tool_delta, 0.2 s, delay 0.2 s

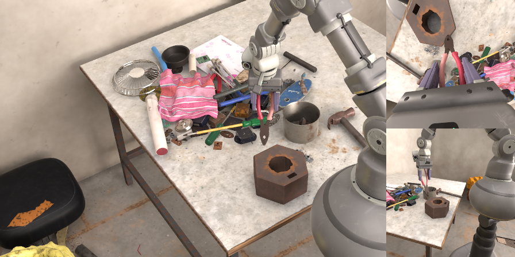R 124 1163 1363, 1 100 2, -99 1 14, 56. Camera 2104, -5 67 74, 100 8 0

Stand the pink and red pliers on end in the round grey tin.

R396446495500498497490
